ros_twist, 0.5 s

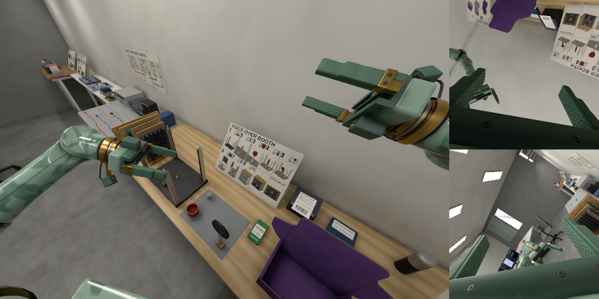R 417 -81 632, 36 92 14, 69 -17 -71, 110. L 369 238 422, 20 -93 -32, 91 30 -30, 110. Base. Camera 109 18 732, 74 16 -66, 22 -98 0

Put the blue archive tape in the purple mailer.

right_twist: {linear: {x: 0.202, y: -0.206, z: -0.212}, angular: {x: -0.17, y: 0.52, z: -1.29}}
right_gripper: {position: 0.110}
left_twist: {linear: {x: 0.000, y: 0.000, z: 0.000}, angular: {x: 0.00, y: 0.00, z: 0.00}}
left_gripper: {position: 0.110}
cmd_vel: {linear: {x: 0.000, y: 0.000}, angular: {z: 0.000}}
